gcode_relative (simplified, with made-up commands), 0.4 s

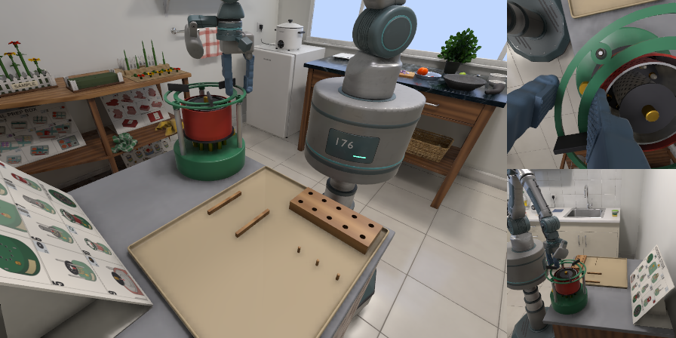R 283 -347 226, -1 1 -100, 70 -72 -1, 36. Base. Camera 917 19 454, -75 -35 -56, -43 90 2

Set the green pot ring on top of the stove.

G91 G1 X-0.6 Y-0.3 Z-5.9 A0.0 B0.0 C0.0 S28.4
